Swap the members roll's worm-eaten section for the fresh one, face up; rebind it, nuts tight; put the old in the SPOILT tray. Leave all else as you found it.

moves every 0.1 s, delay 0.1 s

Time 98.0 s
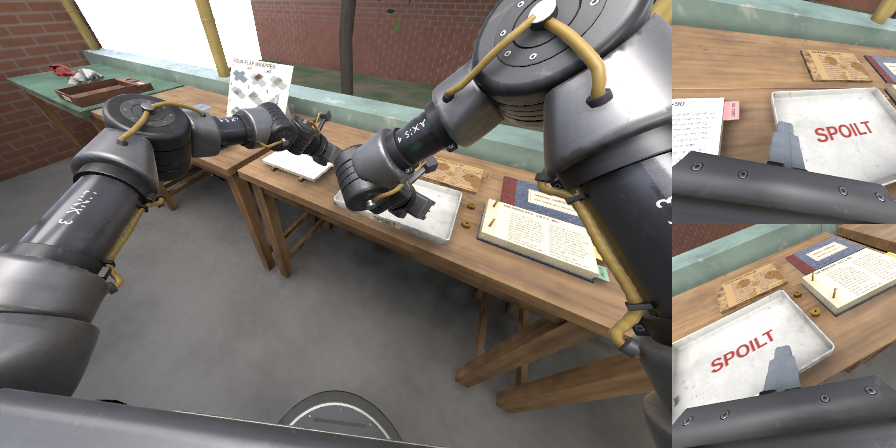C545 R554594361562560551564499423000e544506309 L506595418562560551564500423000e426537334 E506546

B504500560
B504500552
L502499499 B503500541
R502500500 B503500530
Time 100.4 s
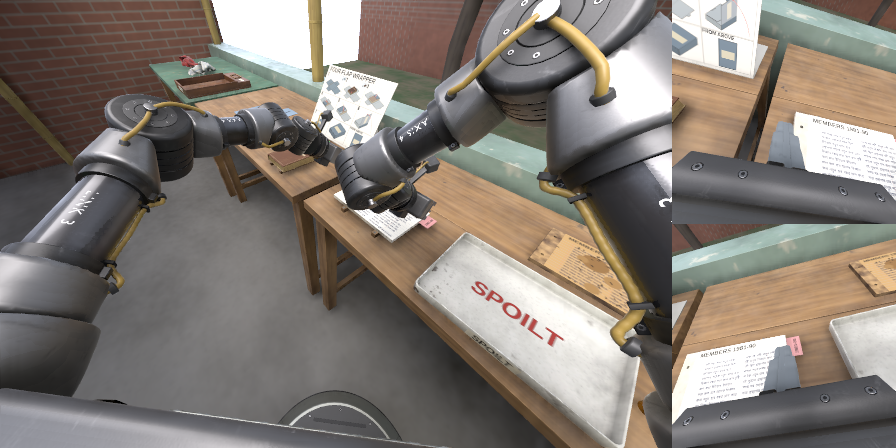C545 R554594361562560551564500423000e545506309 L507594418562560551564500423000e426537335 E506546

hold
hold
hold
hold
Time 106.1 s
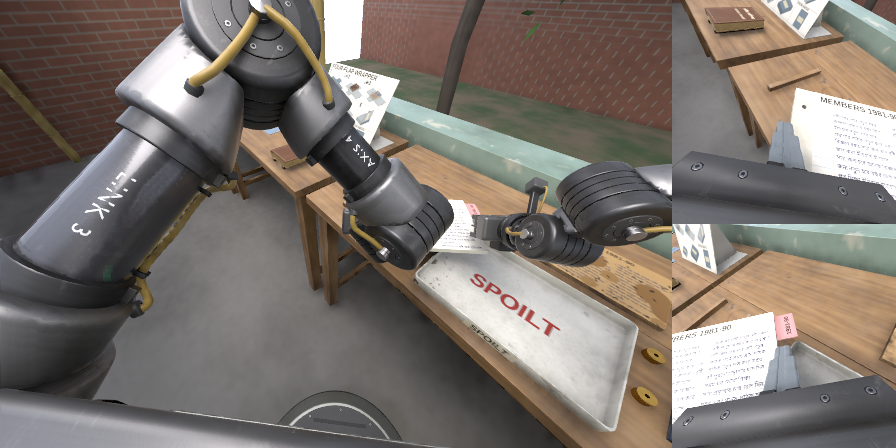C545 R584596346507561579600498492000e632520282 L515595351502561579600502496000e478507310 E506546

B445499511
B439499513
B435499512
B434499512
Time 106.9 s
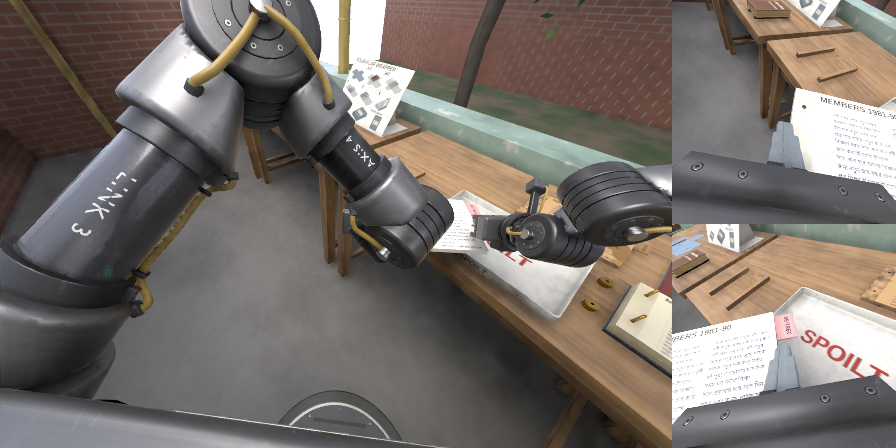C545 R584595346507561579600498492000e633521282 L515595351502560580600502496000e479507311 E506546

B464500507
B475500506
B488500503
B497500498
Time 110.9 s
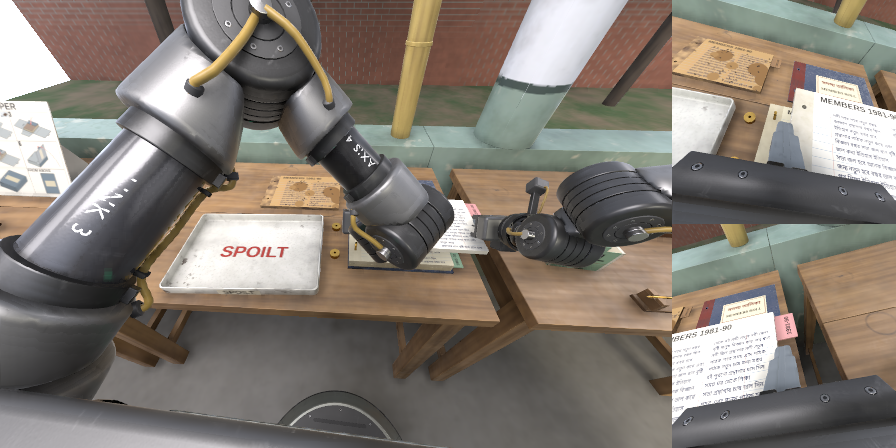C545 R584596346507561579600498492000e632520281 L515596351502561579600502496000e478507310 E506546

hold
hold
hold
hold
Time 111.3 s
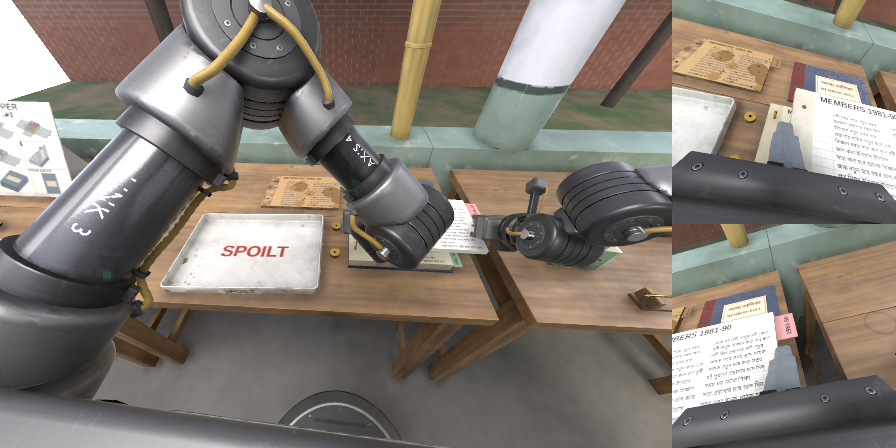C545 R584596346507561579600498492000e632521282 L515595351502561580600502496000e478507311 E506546

hold
hold
hold
hold
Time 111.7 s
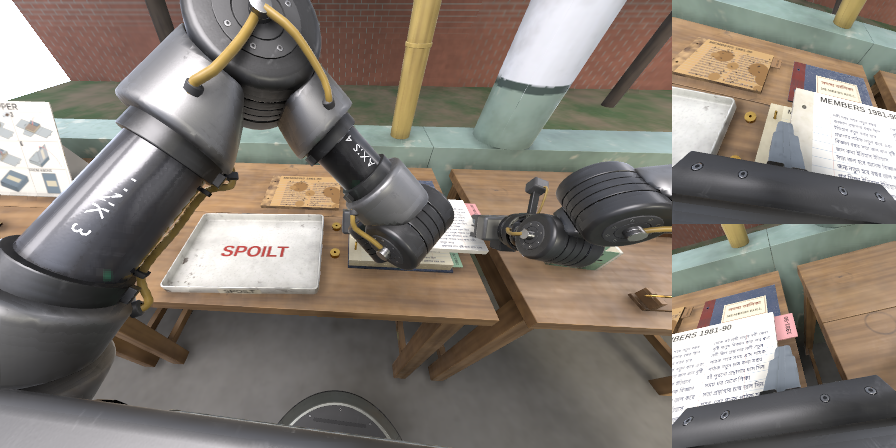C545 R584595346507561579600498492000e632521282 L515595351502560580600502496000e479507311 E506546

R489499501 L503501499
R486501502 L500502500e500497498
R480504504501498502500 L494505502e498497499
R476506506 L490507504501501497500e498497500
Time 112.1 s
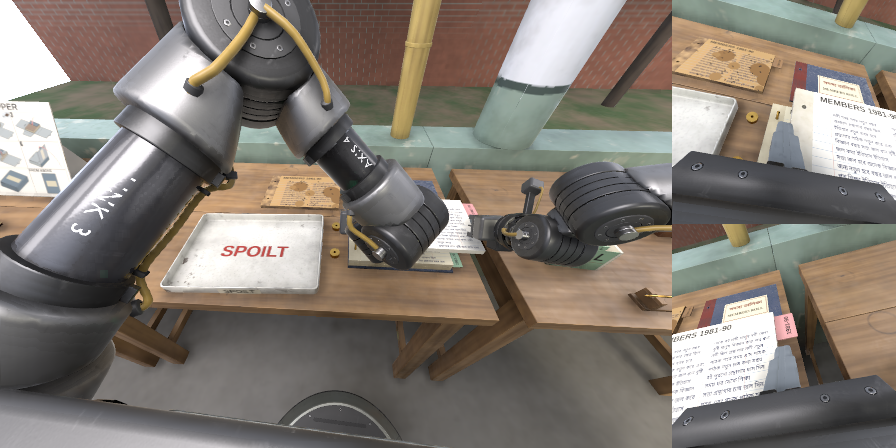C545 R581597347507560579600498492000e629520286 L512596352502560580600502496000e478507311 E506546

R474508507501497502500 L488510505e496501503
R474509507 L488510505
R479510505 L493511503
R484509503 L498510501
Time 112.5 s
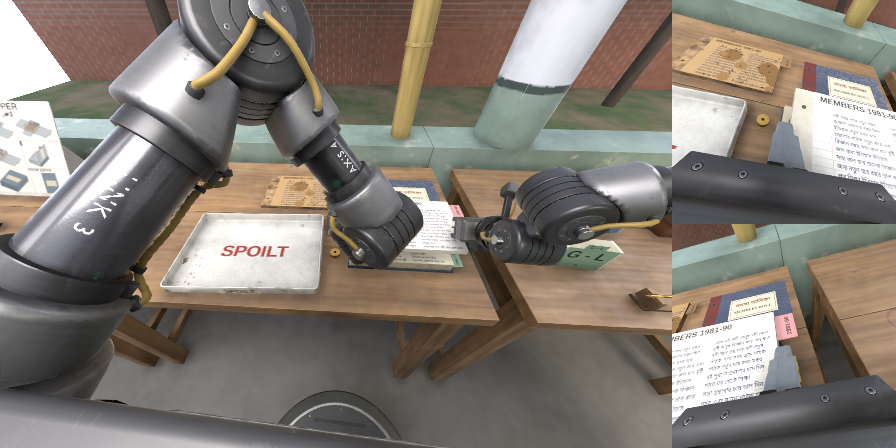C545 R575601350506560580600498493000e622521294 L506601354502560580600501496000e476508313 E506546

R489508500 L503509500
R492504499 L506506498
R493501499
L506499498501501498500
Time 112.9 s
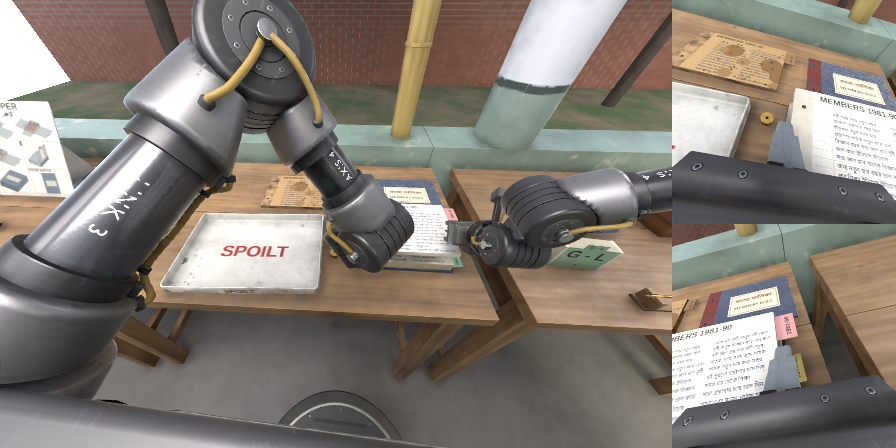C545 R574604351506560580600498493000e621524296 L505604354502560580600501496000e476510314 E506546

R492498499 L506499499
hold
hold
hold
R493499499 L507500498
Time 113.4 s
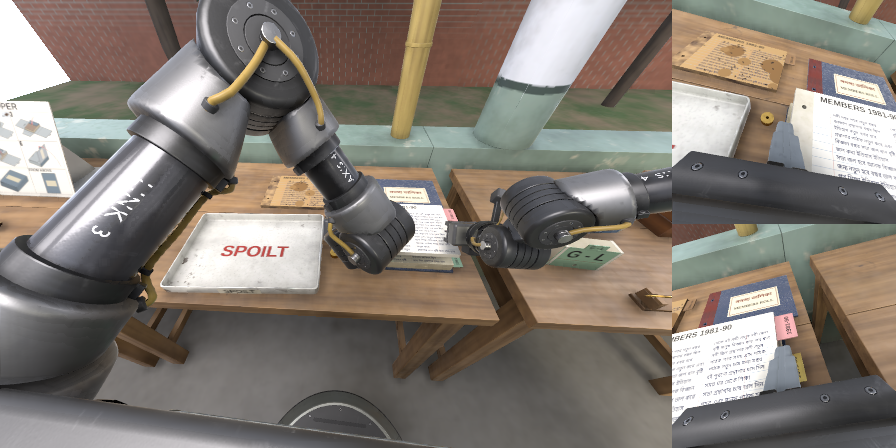C545 R574604350506560580600498493000e621524296 L505604354502560580600502497000e477511314 E506546

R493500500 L507501498
R493502500 L507503499
R493503499 L507504499
R492503499 L506504498
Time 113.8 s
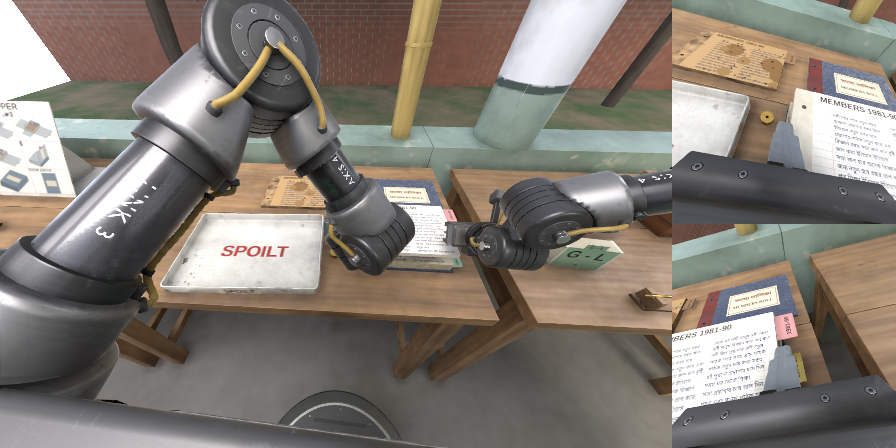C545 R574606351506560580600498493000e621526296 L505605355502559580600502497000e478512314 E506546

R492502499 L506503498
hold
L507500498
hold
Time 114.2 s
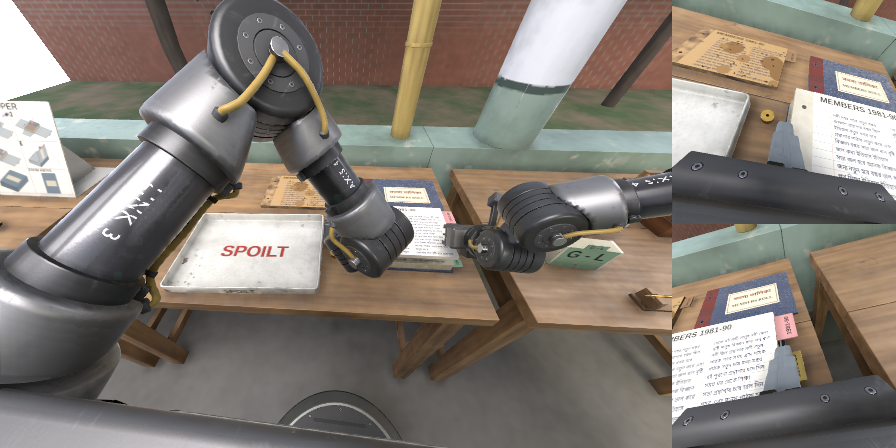C545 R574607351506560580600498493000e621527296 L505606354502559580600502497000e478513315 E506546

hold
hold
R493499499 L507500498
R493500499 L507501498500502498500
R493502499 L507503498
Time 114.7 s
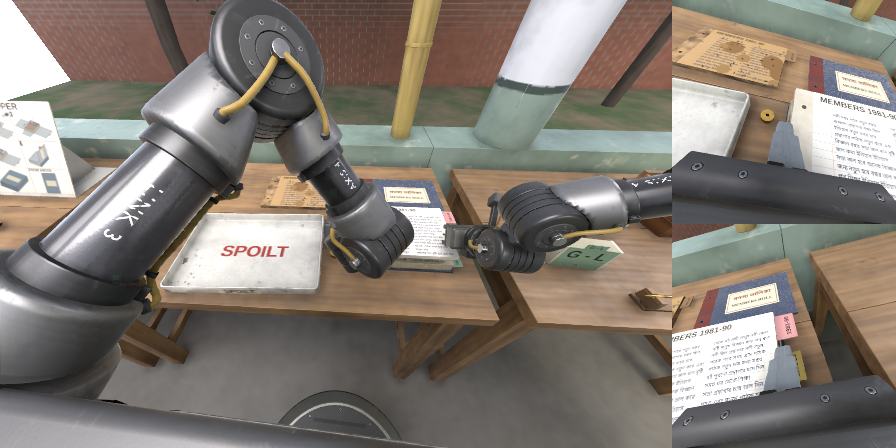C545 R574607351506560580600498493000e622527296 L505607354502559580600502497000e478513315 E506546

R492502499 L507504498
R492502499 L506504498
R492501499 L506504498
hold
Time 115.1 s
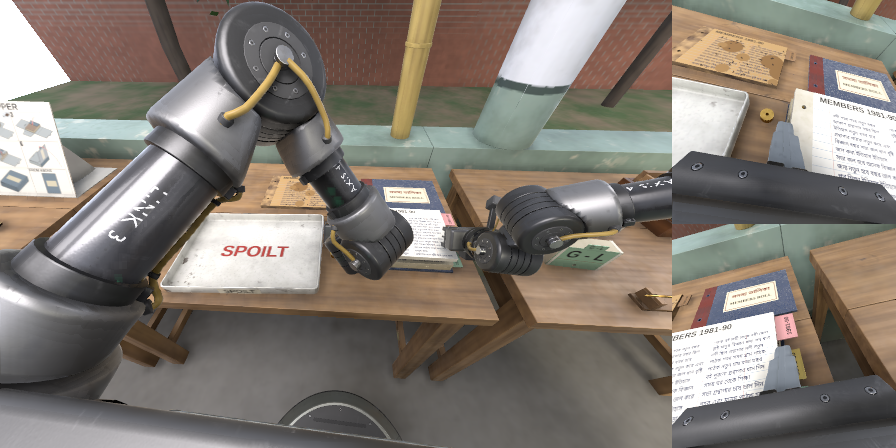C545 R574609351506560580600498493000e622529297 L505608355502559581600502496000e479515315 E506546

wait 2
R493497499 L507503498
R494496500 L508502498
L508502499
R493497501 L507502500
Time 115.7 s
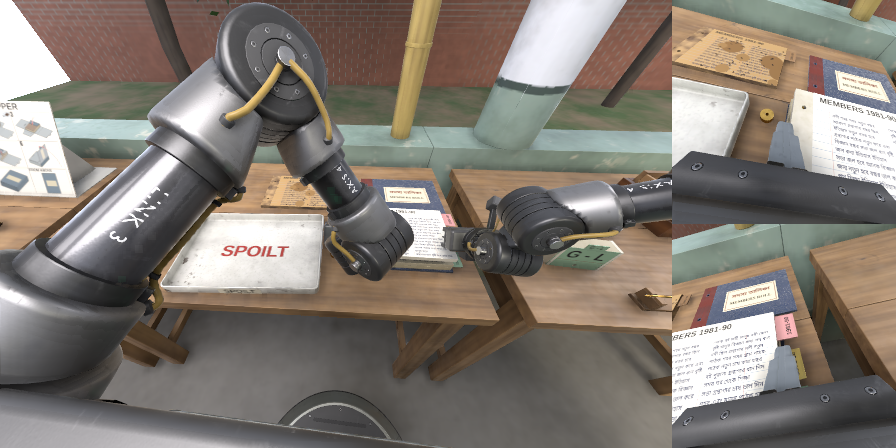C545 R574609351506560580600498493000e623529296 L505608355502559581600502496000e479515315 E506546

R492497501 L506502500
R491498501 L505502500
R491498500 L505502499
R491498499 L505502498
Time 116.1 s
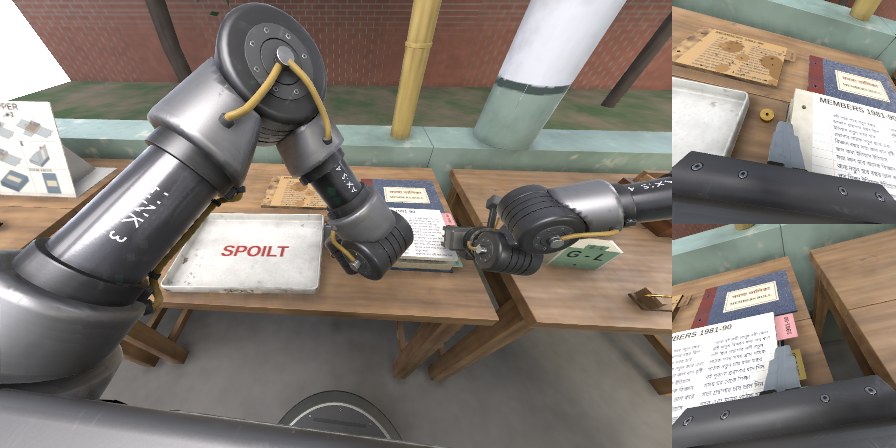C545 R574609351506560580600498493000e622529297 L505608355502559581600502496000e479514315 E506546

R491498498
R492498498 L506502497
L507502497
R494498499
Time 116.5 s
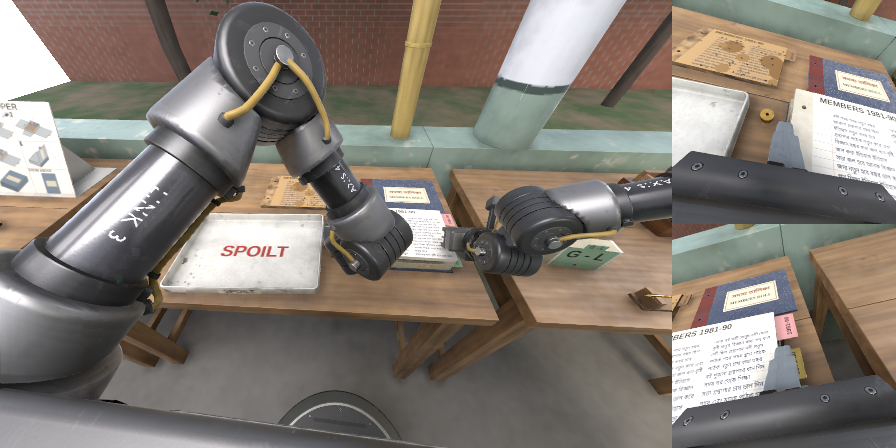C545 R574609350506560580600498493000e621529297 L505608355502559581600502496000e479514315 E506546

R494498500 L508503498
hold
R493499501 L507504498
R492501501 L506505498
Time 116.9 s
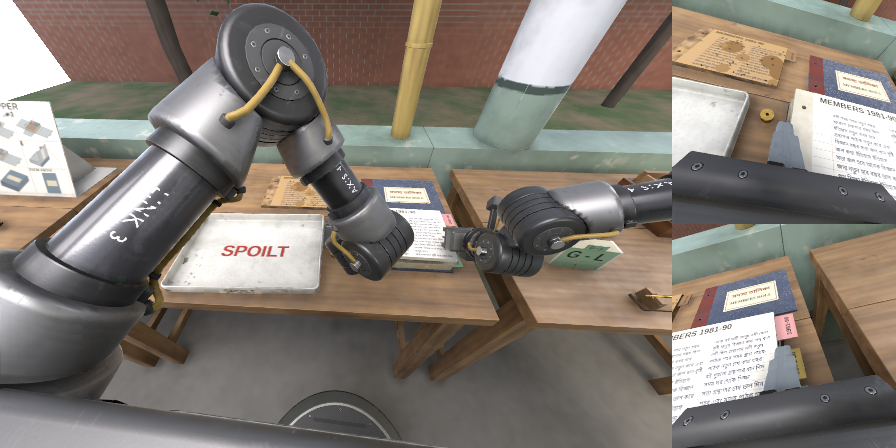C545 R574609351506560580600498493000e623529297 L505608355502559581600502497000e479515315 E506546

hold
R492499500
hold
hold
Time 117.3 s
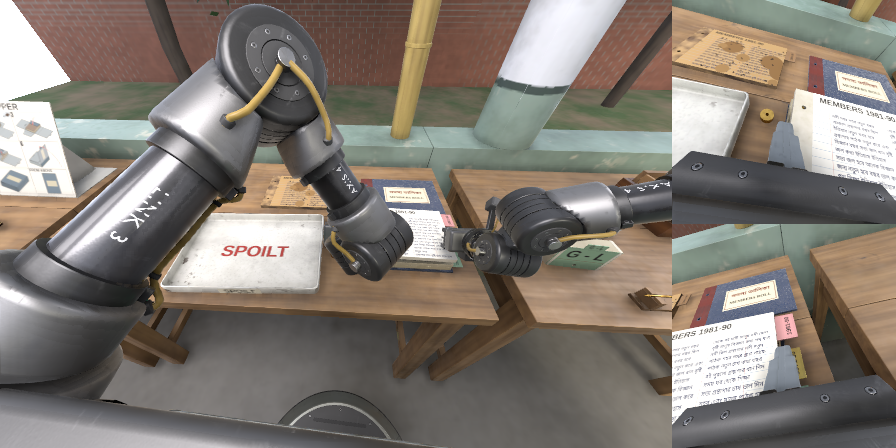C545 R574609351506560580600498493000e622530297 L505608355502558581600501496000e479515315 E506546

R494496500 L508504498
R494495500 L508502498
R494495501 L508502499
R493497501 L507502500
R492498501 L506502500
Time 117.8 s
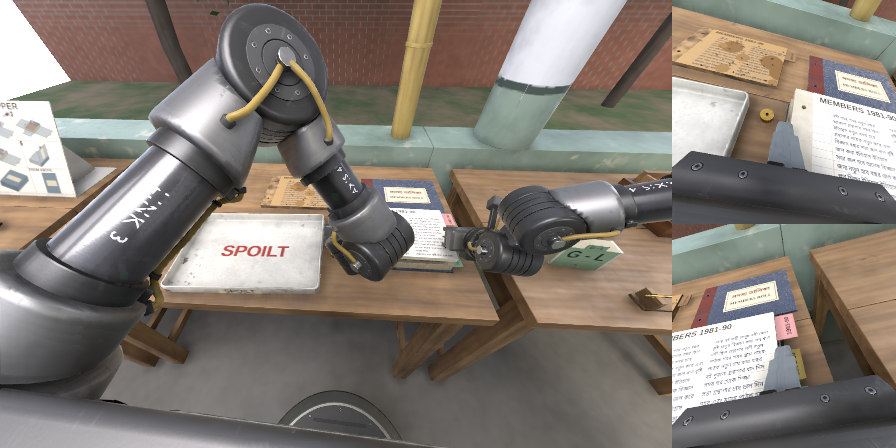C545 R574609351506560580600498494000e623529296 L505608355502559581600502496000e479515315 E506546

R491498501 L505502500
R491498500 L504502499
R490498499 L504502498
R491498498 L505501497
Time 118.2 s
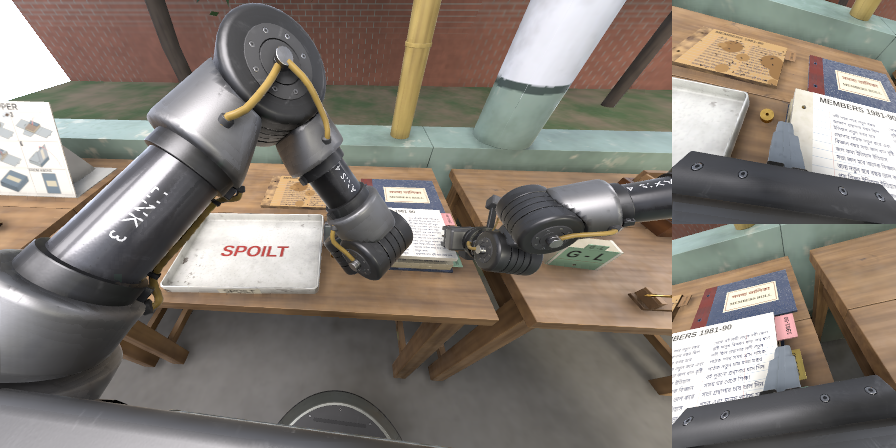C545 R574609351506560580600498493000e621529297 L504608355502559581600502496000e478515315 E506546

R493497497 L507499496
R494497497 L508499496
R495497498 L509499496
L509500498
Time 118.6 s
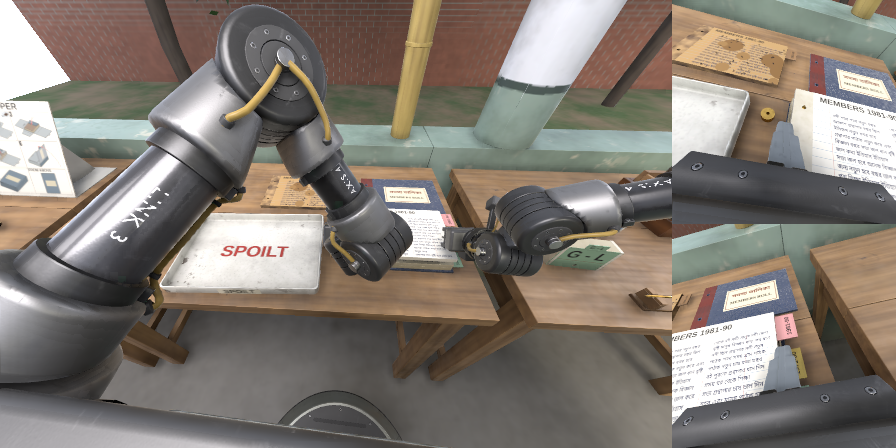C545 R574609350506560580600498493000e622529296 L505608354502559581600502496000e479515315 E506546

R494498500 L508500499
R493499501 L507501499
R492500501 L506502499
R492500500
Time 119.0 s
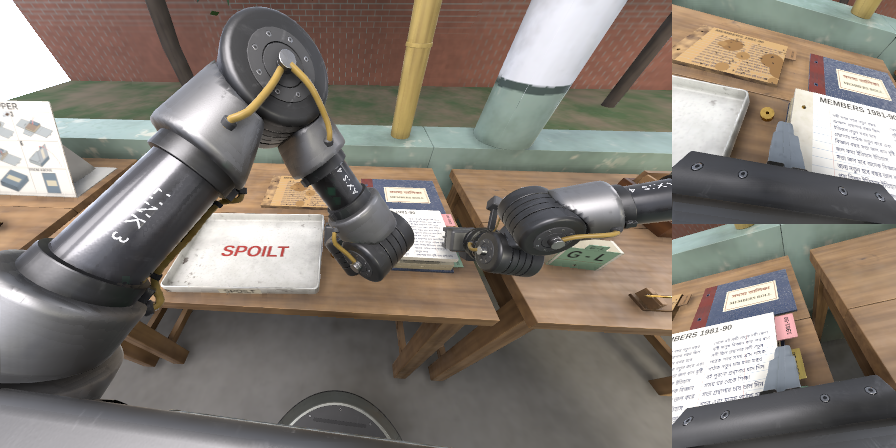C545 R574609351506560580600498493000e623530296 L505609354502559581600502496000e479515315 E506546

L506500499
hold
hold
R492500499 L506501499
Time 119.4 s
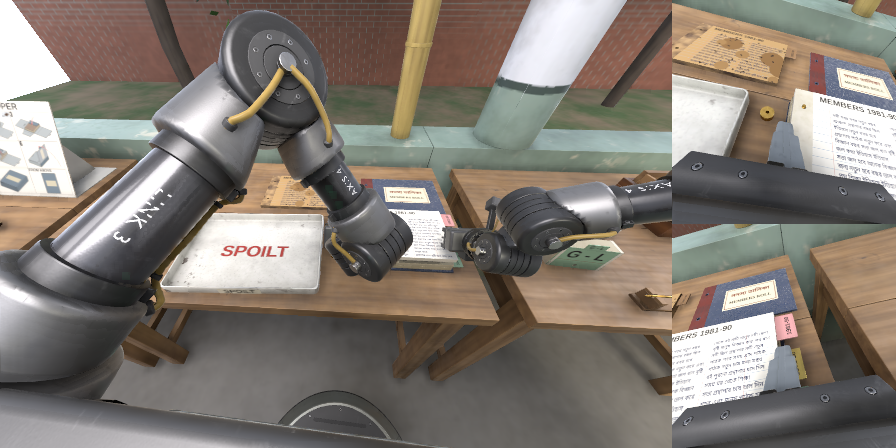C545 R574610351506560580600498493000e622530296 L505609354502559580600502496000e479516315 E506546

R492503499 L506504499
R492505499e500505502 L506507499
R493505499 L506507498
R495502499 L505504498
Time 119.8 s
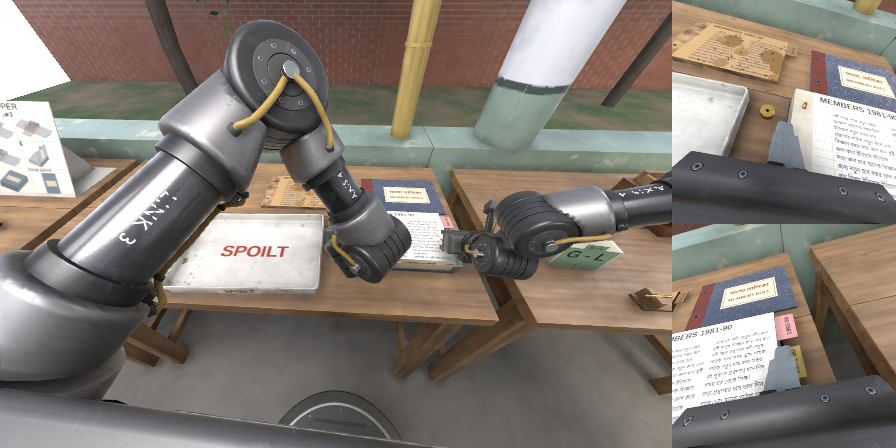C545 R574612351506560580600498493000e622532297 L505612354502559580600502496000e480518316 E506546

R497500499 L502501498
R500498499 L499498499
R503494499 L496495500
R504484499 L495484500e492483497
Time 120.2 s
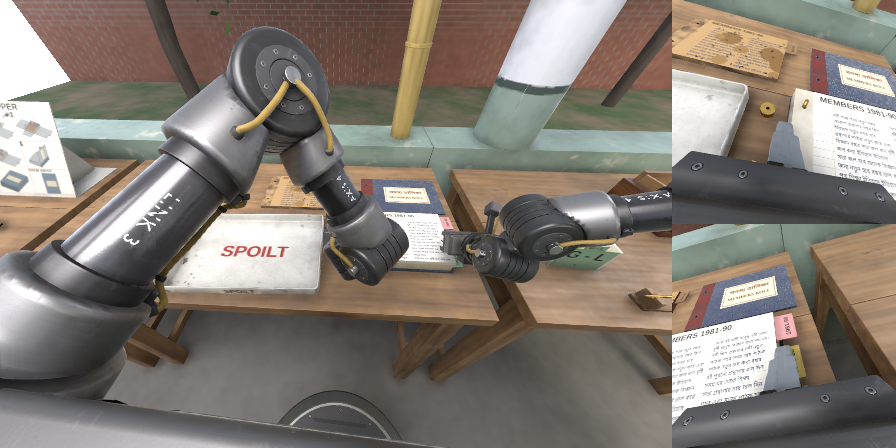C545 R575612350505560580600500494000e626534294 L504612354504559580600500495000e478518316 E506546

R503474498 L496474500
R501471499 L498471499
R500475500 L498475500
R500486500 L499486500
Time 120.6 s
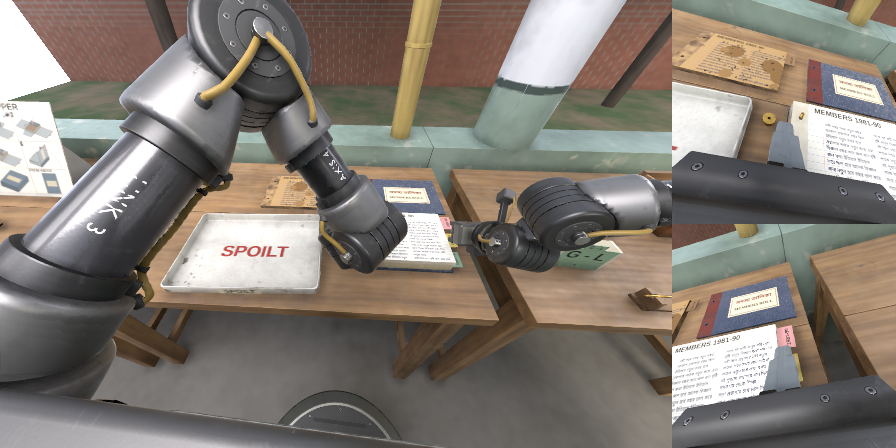C545 R576601350504560580600500495000e627525291 L503601354504559580600500495000e474508315 E506546

hold
hold
hold
hold
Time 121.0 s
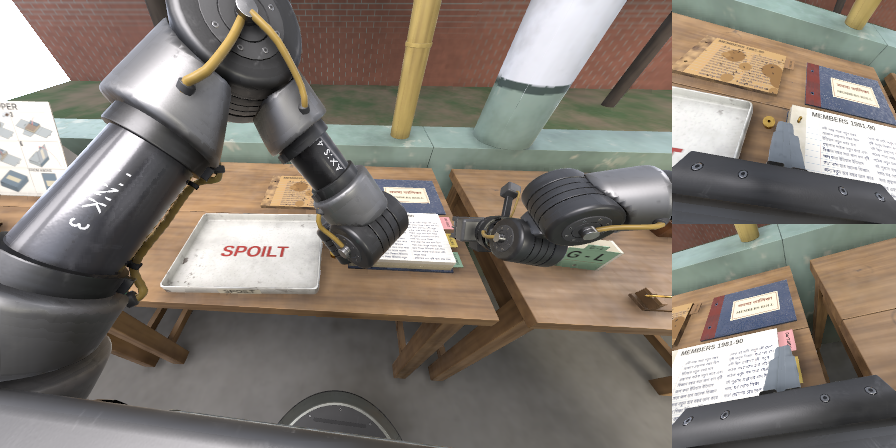C545 R576600350504560580600500495000e626524291 L503600354504559580600500495000e473507314 E506546

R501499505 L501500505
R503500512 L502500512499500500500
R507501523498500500500 L504500523498500500500
R509501531e507507495 L507501531498500500500
R511500540497500500500 L509501540497500500500e473516520
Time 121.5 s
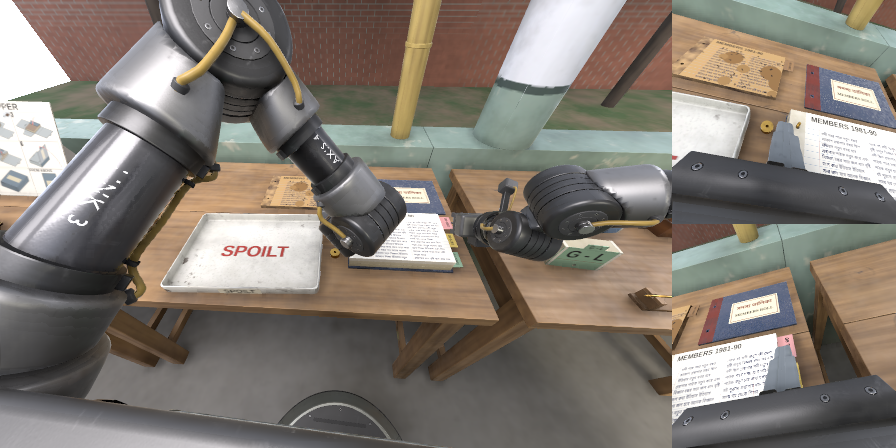C545 R577600357504561579600500495000e629527289 L504600361504561579600500495000e468509318 E506546

R513501545497500500500 L509501546497500500500
R513501548497500501500 L509501549497500500500
R514501548497500501500 L510501549497501500500e482523515
R514501548497500500500 L511501548497501500500
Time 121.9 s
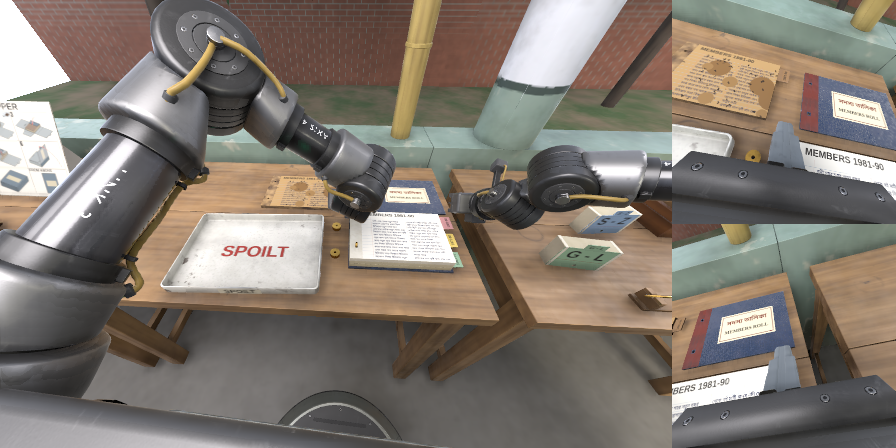C545 R583601375504565576600500494000e628530291 L509601379503564577600501496000e460517324 E506546

R513502547497500500500 L509503548497501499500
R512507544497500500500 L510507545498501499500
R512512540e482510518 L509512541498501500500e507530507
R510518534499500500500 L509517533e509533506
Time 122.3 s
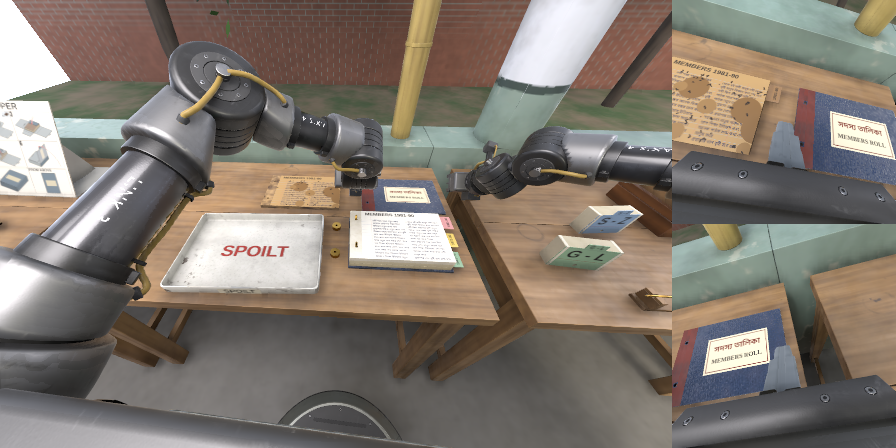C545 R588603393504568573600500494000e622533298 L513603398504567574600500495000e461527328 E506546

R507520527 L507520527e510532504
R504518518 L505517518500500499500e507527503
R502512511 L503513510e504521503
R501506505 L502507504
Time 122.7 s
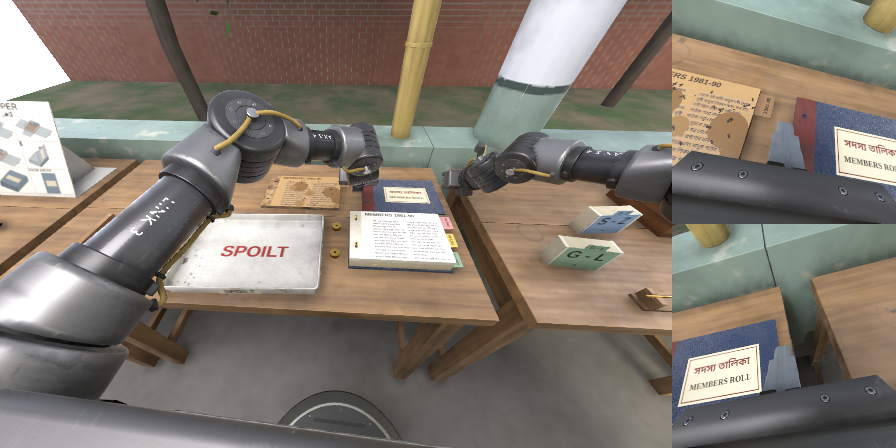C545 R591610403504569573600500494000e617538303 L515610408504569573600500495000e463538329 E506546

L501502501
R500500499
hold
hold
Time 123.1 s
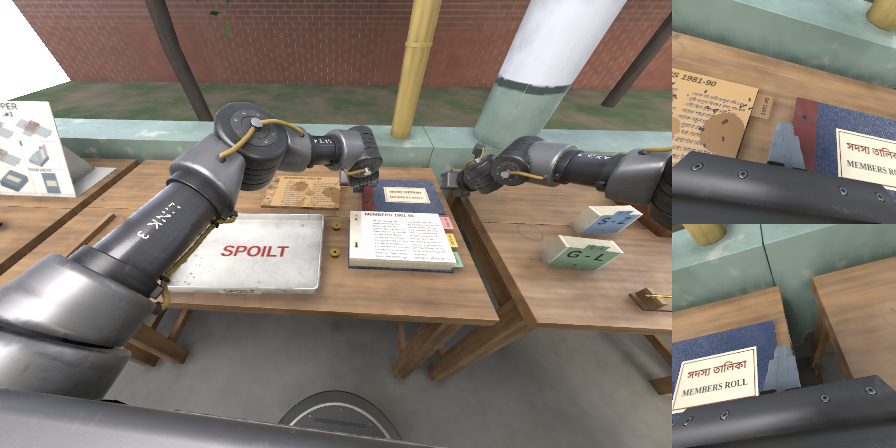C545 R591611404504568573600500494000e616539303 L515611409504568573600500495000e463539329 E506546

R500504500 L501505499
R500510500 L501511499
R500517500 L502517499
R499520500 L503520500
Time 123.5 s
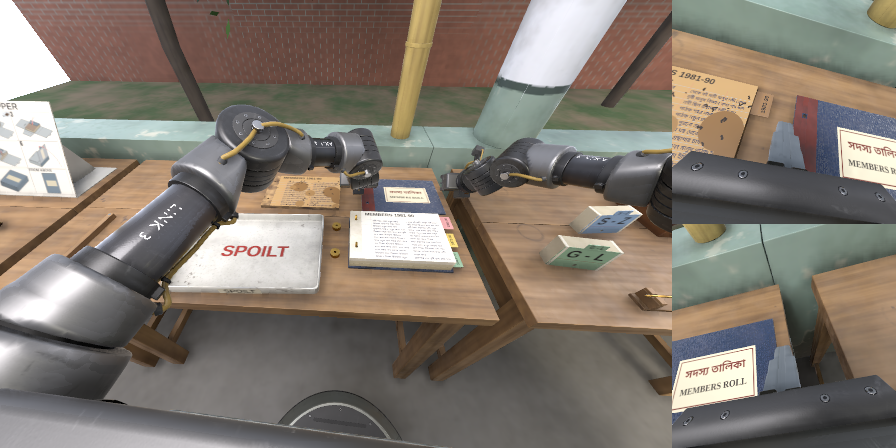C545 R591614404504568573600500494000e616541304 L516614409504568573600500495000e464542329 E506546

R498518500 L503518500
R497512500 L503512500
R494506500 L506505499e505510500
R492502500 L508502499e505509498
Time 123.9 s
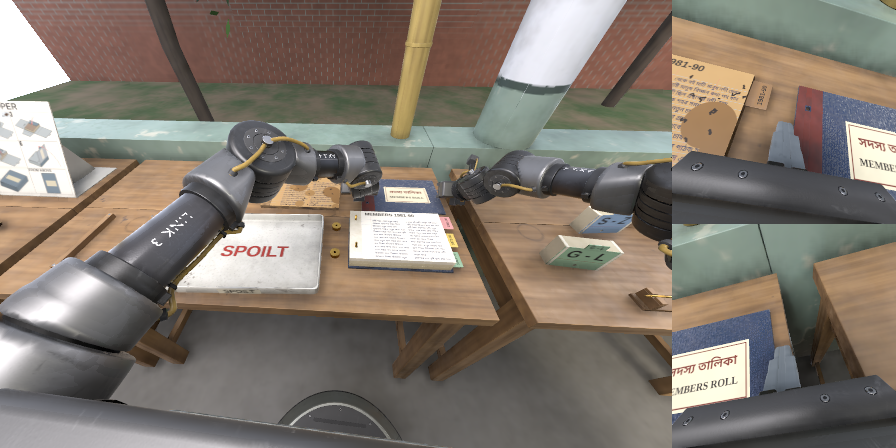C545 R590620404504568573600500494000e615545305 L517620409504568573600500495000e466547329 E506546

R492498500 L507499499e504506499
R492495500 L506496500500500500500
R493486500 L506487499
R493475500 L506476498
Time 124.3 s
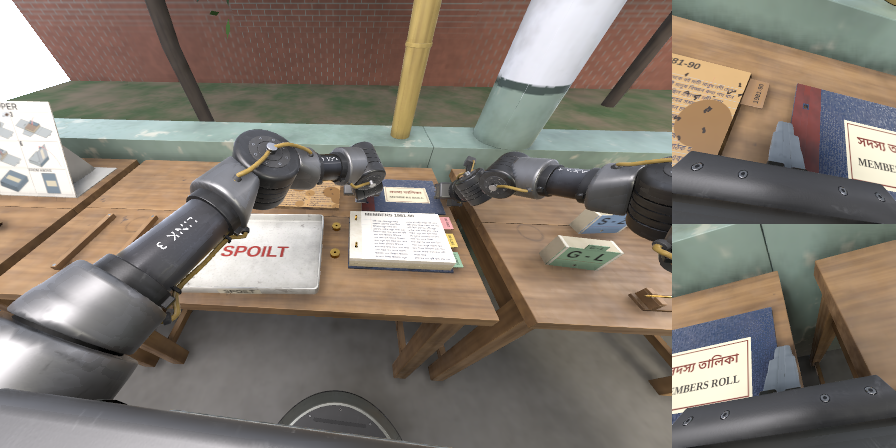C545 R589620404506569573600499493000e615544305 L518620409502568573600501496000e468547328 E506546

R492464498 L505465495
R491459494 L504460491
R488465483e509475489 L501465481
R486474471e513477486 L499474469
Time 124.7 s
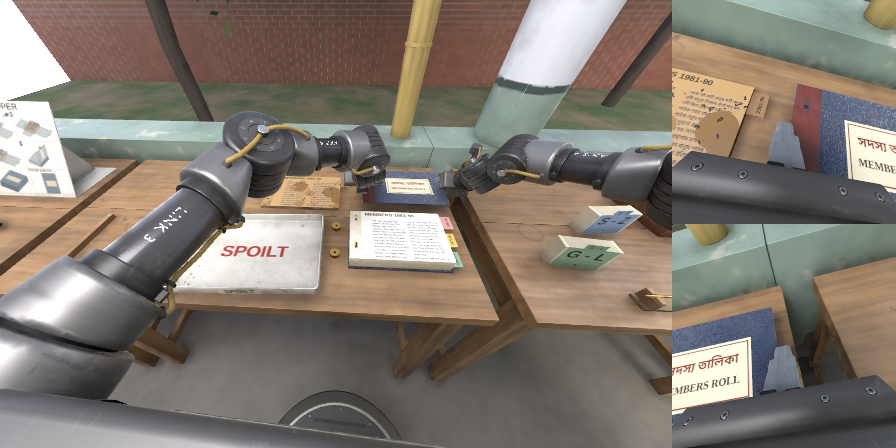C545 R589607403506568573600499493000e617535302 L517607407502568573600501496000e464537329 E506546

R482485459 L496485457
R480491451 L494492449e481475500
R479495447 L493496445e486479499
R479496447 L493496444e494475495
